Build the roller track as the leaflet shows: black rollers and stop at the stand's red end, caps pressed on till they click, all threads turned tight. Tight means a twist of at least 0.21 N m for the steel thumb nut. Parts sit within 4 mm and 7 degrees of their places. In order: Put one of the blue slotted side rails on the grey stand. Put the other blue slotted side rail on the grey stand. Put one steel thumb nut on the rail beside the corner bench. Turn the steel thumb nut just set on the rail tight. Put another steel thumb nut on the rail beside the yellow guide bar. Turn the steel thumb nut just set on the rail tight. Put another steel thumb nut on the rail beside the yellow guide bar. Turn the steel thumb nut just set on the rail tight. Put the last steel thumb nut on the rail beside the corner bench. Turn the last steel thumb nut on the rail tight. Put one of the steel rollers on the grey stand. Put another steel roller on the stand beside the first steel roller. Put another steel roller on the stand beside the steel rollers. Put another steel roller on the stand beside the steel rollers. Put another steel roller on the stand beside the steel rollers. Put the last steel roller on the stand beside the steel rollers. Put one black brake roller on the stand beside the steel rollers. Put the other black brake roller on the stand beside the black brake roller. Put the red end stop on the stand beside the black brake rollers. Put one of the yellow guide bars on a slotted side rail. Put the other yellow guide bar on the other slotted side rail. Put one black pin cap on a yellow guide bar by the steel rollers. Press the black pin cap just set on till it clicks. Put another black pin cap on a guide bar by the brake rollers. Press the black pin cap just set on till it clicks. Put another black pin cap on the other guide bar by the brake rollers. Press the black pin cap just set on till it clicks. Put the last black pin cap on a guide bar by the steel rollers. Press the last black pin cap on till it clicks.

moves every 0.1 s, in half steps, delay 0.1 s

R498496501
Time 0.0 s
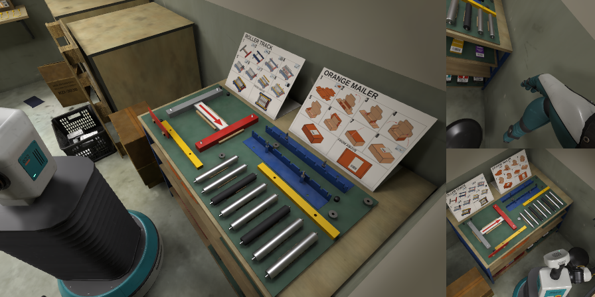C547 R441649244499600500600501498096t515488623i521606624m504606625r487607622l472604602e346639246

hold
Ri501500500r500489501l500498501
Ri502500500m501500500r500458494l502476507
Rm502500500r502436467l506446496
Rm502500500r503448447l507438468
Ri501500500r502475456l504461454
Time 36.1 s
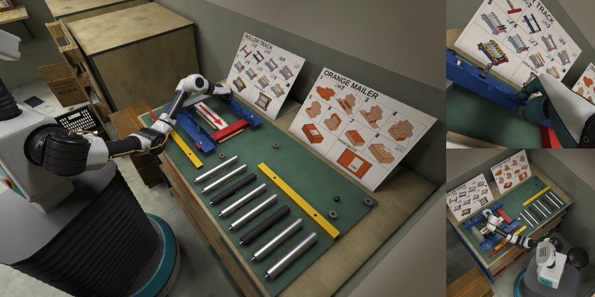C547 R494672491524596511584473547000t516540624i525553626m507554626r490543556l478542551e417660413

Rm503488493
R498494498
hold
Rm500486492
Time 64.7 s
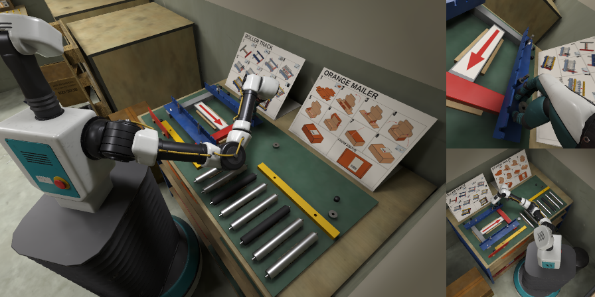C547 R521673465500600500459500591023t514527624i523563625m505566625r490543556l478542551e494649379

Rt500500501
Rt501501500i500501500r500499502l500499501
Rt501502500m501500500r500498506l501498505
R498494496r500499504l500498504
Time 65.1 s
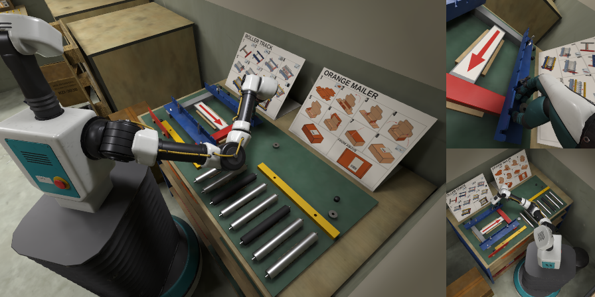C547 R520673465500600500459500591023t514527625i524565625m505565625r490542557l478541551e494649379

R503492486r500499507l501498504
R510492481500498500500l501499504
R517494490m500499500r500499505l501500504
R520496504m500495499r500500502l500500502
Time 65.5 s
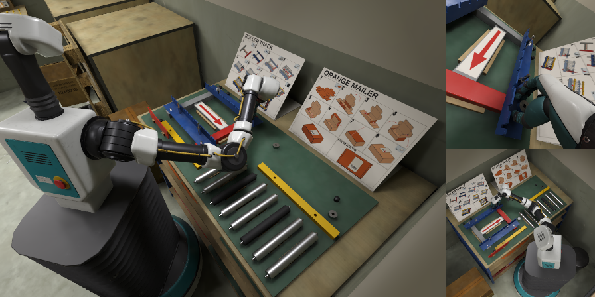C547 R522673463500600500458500591025t515528625i524565625m507571627r490540564l479539557e495647377

R519498510m499492498l500500501
R519498508m499491498
R524496502m499492498
R528496501m499493498
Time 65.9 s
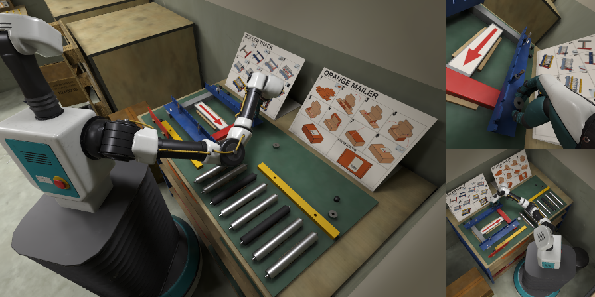C547 R525673466499600500457500590025t515528625i524569626m506566626r490540565l479539559e494647383

R521496508i499493499m500496498
R510498519i498491499m500502500
R485496529i499491498m501504501
R463494527
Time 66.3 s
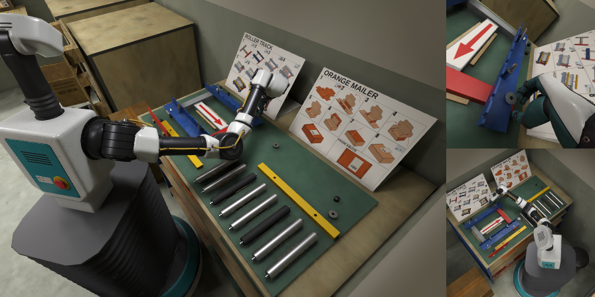C547 R529673469499600500458500591021t515528625i523565626m506562624r490540565l479539559e492646390

R468494503i500501500
R484496478
R484496472t505503500i500503501
R476496480t507503500
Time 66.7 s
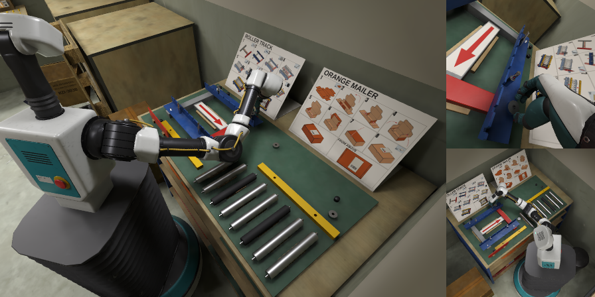C547 R525673469500600500458500591023t510526624i523564625m507565625r490540565l479539559e491648389

R468496497t508503500
R467496507t508505499
R478496498t506508499
R494496479t503510498
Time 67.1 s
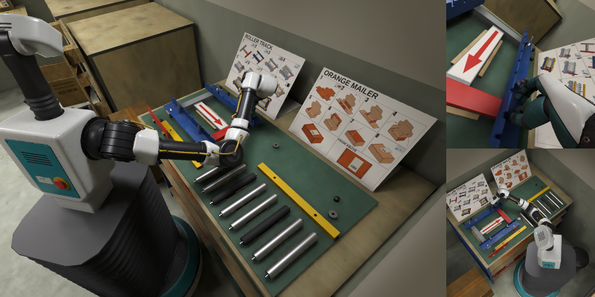C547 R520673468500600500458501591027t518523625i523565625m507565625r490540565l479539559e492650384

R507496468t500509498
R515496471t498503499
R519496490t496498500
R520498506t497496501
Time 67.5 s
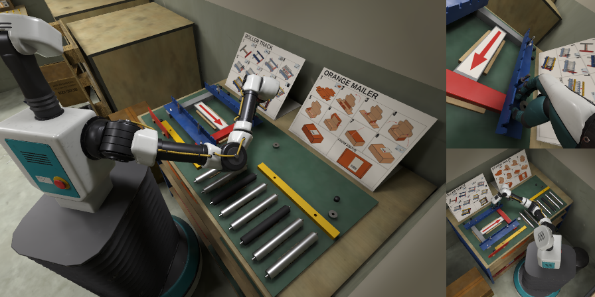C547 R521672463500600500458500591021t518532623i523565625m507571627r490540565l479539559e495647377

R521498510t498497501m499492498
R521498508m499492498
R524496502m499492498
R526496500i500496499m499494498
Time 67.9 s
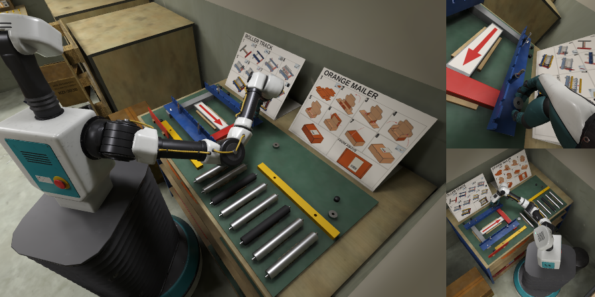C547 R526673466499600500457500591024t515528624i524569626m507566626r490540565l479539559e494647383

R521498508i499493499
R510498519i499490498m500502500
R486496527i499491498m500504501
R463494527i499496499
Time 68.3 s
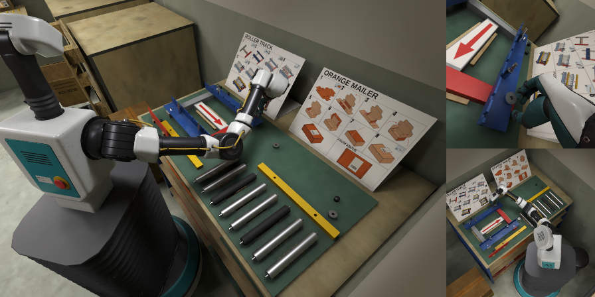C547 R529673469499600500458500591020t515528624i524564625m506563624r490540565l479539559e492646389

R467496505i500501500r500500501
R484496480i500503501
R484496472
R476496480t506503500
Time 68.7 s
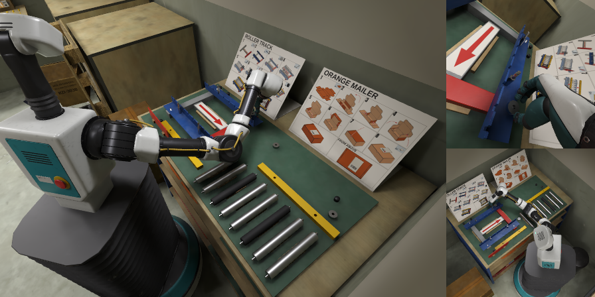C547 R525673469500600500458500591023t510526624i524564625m506565625r490540566l479539559e491648389

R468496497t507503500
R467496507t508505499
R478498498t507508499
R492496481t504511498
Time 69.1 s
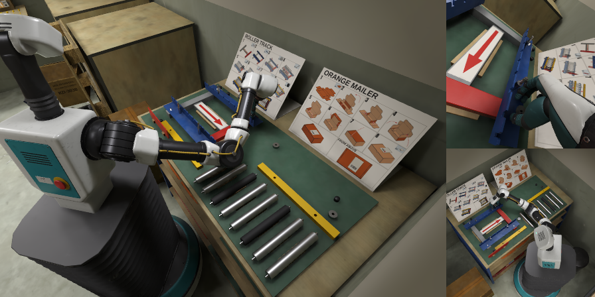C547 R520673468500600500458501591028t517522625i523565626m506565625r490540566l479539559e492650384

R507496470t501509498
R517496471t498503499
R519496488t496498501
R520498504t496496501m500496499
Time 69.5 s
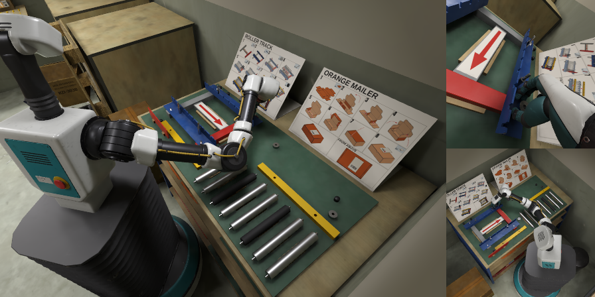C547 R521673463500600500458500591021t518532623i524565626m506571627r490540566l479539559e495648377

R521498510m500492498
R521496508m500492498
R524496502m500492498
R526496500i499496499m500494498
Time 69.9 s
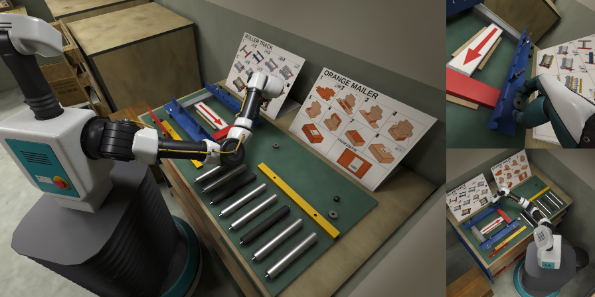C547 R526673466499600500457500591024t515529624i525570626m506566626r490540566l479539559e494647383

R521496510i499493498m500496499
R510498521i498490498m500501500
R486496527i499491498m500503501
R463496527i500497499
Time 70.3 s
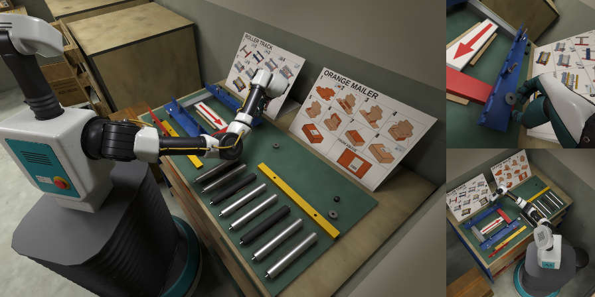C547 R529673469499600500458500591020t515528624i523564625m506562624r490540566l479539559e492646390

R468496503i500501500m500502501
R484496478i500503501
R484496472t505503500
R476496482t507502500
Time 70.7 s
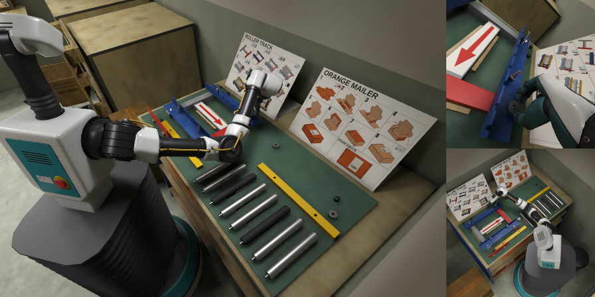C547 R525673469500600500458500591023t510527624i523564625m506565625r490540566l479539559e491648388

R468496497t508503500
R467496507t508505500
R478496496t506509499
R494496479t503511498
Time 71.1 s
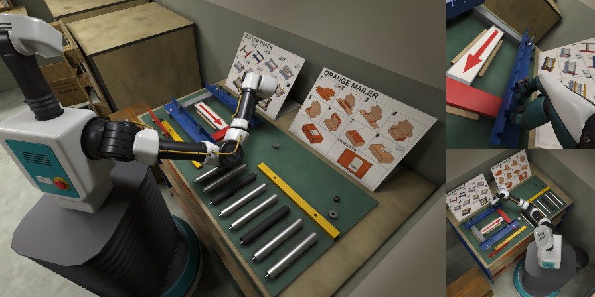C547 R520673468500600500458501591027t518523625i523565625m506565625r490540566l479539559e492650384

R507496470t501509498
R514496473t498502500i501501500
R519496490t496497501
R522498504
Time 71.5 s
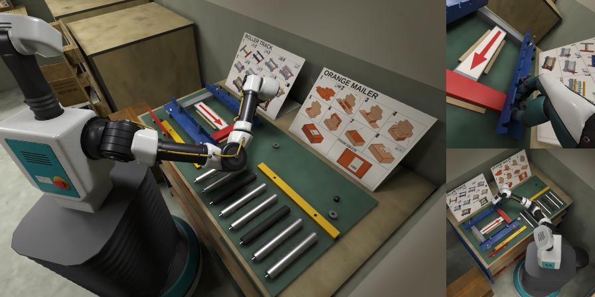C547 R521673463500600500458500591021t518532624i524565625m507571627r490540566l479539559e495648377

R521498510m499493497
R521496508m499492497
R522496502i499498500m499492497
R524496500
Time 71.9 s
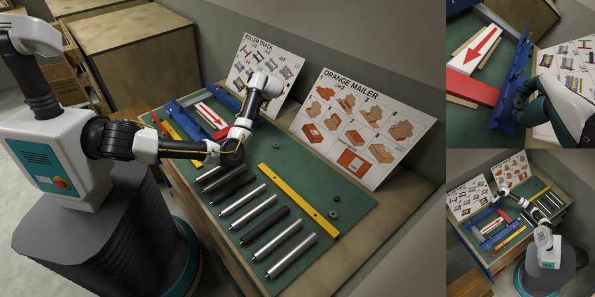C547 R526673466499600500458500591024t515529625i525570626m506566625r490540566l479539559e494648383

R515498507i498493499
R505498516i498490498m500502501
R499496512i499491498
Ri499493498
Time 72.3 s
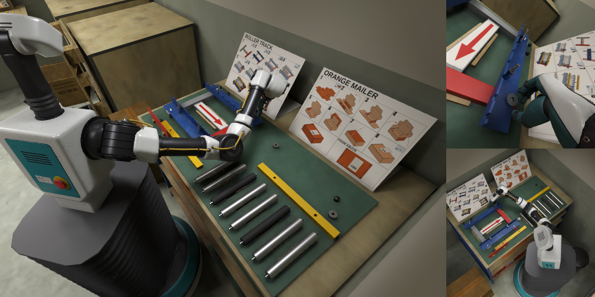C547 R529673468499600500458500591020t515529625i523565625m506563624r490540566l479539559e492647388

Ri500499500m500502501
hold
R494496501i500501500
R481496514
R470496523500502498500i501501500
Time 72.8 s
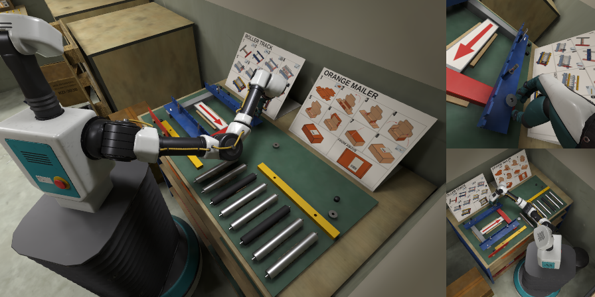C547 R529673468500600500458500591021t515529625i523563625m506566626r490540566l479539559e492647390

R476496504i501502501
R486496481
R484496472t506504499i500501500
R476496480t507504499
